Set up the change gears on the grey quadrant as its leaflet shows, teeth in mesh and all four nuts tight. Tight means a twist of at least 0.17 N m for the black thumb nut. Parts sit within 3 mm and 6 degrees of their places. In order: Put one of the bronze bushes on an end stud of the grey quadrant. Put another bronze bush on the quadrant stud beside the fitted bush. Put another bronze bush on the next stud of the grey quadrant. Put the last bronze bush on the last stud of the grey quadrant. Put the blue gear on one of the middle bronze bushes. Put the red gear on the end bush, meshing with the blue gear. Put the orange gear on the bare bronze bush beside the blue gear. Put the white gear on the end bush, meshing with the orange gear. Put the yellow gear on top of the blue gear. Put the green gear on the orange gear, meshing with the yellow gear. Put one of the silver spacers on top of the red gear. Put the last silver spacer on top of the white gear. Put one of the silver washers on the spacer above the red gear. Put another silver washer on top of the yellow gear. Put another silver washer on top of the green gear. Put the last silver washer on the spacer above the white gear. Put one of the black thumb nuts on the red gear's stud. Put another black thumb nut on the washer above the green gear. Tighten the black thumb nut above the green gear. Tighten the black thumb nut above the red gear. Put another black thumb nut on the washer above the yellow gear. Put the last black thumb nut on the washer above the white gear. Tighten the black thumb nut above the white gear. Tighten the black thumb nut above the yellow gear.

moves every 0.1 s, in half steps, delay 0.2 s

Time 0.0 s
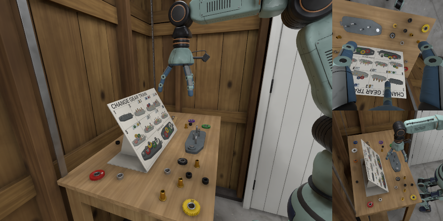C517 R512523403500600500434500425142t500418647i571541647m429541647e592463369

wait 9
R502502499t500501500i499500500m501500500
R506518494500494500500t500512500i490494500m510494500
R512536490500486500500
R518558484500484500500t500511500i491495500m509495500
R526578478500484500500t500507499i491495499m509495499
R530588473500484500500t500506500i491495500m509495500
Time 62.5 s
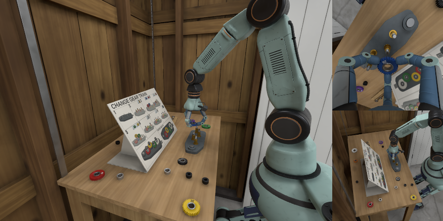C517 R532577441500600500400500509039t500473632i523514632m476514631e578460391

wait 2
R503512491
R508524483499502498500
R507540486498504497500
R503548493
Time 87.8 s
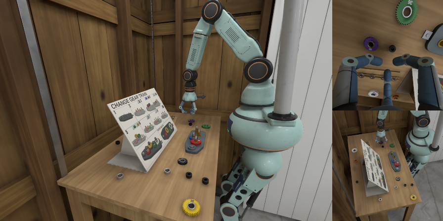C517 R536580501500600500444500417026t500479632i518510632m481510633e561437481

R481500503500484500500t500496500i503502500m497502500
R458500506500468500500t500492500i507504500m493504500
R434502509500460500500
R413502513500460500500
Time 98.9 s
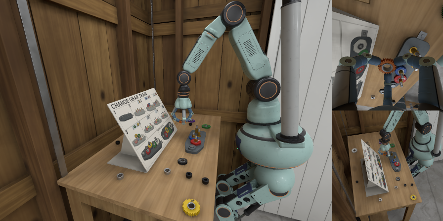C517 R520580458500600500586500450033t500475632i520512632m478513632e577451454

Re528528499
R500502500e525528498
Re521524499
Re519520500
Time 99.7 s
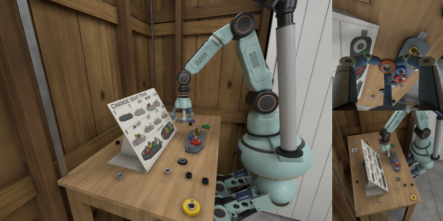C517 R520580458500600500586500450033t500475632i520512632m478513632e586461454

hold
hold
hold
hold
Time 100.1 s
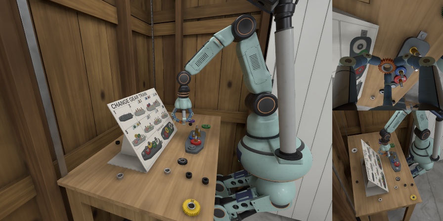C517 R520580458500600500586500450033t500475632i520512632m478513632e587462454

R513500491500496500500
R531498482500492500500
R550494474500492500500
R562492467499492498500
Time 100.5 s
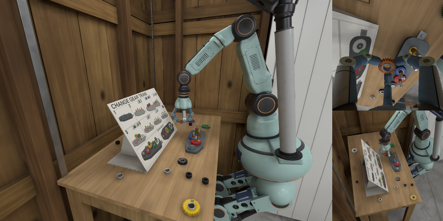C517 R522580456500600500587500452033t500475632i520512632m478513632e590461453

R569492462499492498500
R567492464500494500500t500506497i491496495m509494495
R555494471500494500500t500507496i490495494m510493494
R539496479499492498500t500508496i489495493m511492494
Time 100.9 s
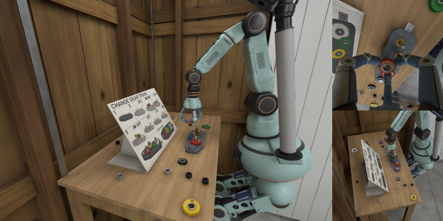C517 R533579450500600500590500456033t500475632i520512632m478513632e599458453

R520498490t500507497i491496495m510494495
Rt500505498i493497497m508495496
R500500500
hold
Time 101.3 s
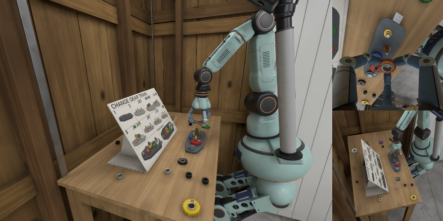C517 R542577445500600500592500460033t500475632i519511631m477513632e607457453

hold
R498512508500496500500
R497526514501490502500
R497540514501488502500
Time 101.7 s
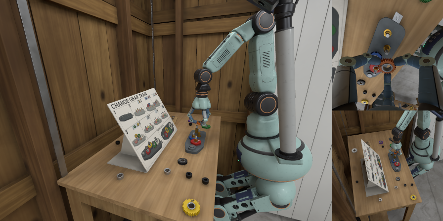C517 R542578446500600500592500461033t500475632i520512632m477513632e606457453

R498548508501490502500
R499540503t500506497i492496496m509495496
R500528500t500507497i491495495m510494495
R502520499t500506497i492496496m509495495
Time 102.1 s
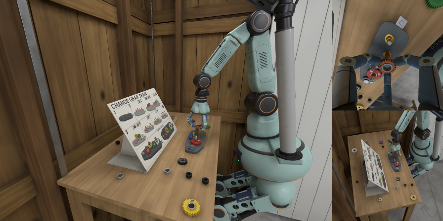C517 R542585448499600500595501467033t500475632i520512632m477513632e600458453

R500516500t500505497i493497496
R500514500
R500516500
R500516500
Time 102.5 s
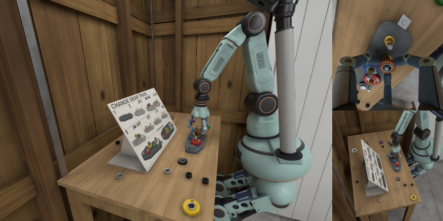C517 R542591448499600500595501468033t500475632i520512632m478513632e595459452

R500514500
R500512500m508496496
R500512500
R500514500
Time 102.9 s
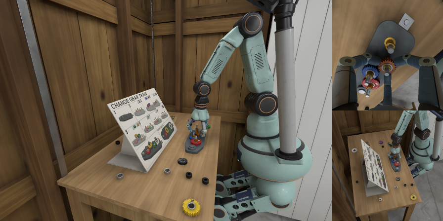C517 R542594448499600500595501468033t500475632i520512632m478513632e592460452

R500512500
hold
R500502500i492496496m509495496
Rt500507498m510494495
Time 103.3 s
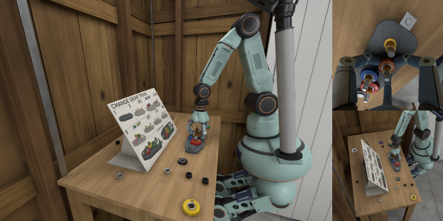C517 R542596448499600500595501468033t500475631i520512631m478513632e590461452

Rt500508497i490495495m511493494
Rt500506497i492496496m509495495
Rt500502499i497498499m503498499
Rt500499500i501500500m499500500
Rt500497500i502501500m498501500
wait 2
R500500500
R500498500
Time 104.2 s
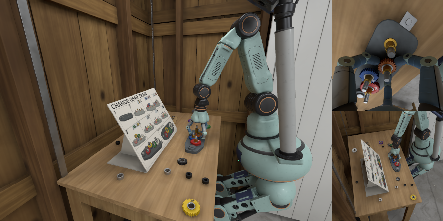C517 R542597448499600500595501468038t500472632i522512631m476514632e589461452

R500492500
R500476500
R499458503
R494438513500510500500i502501500
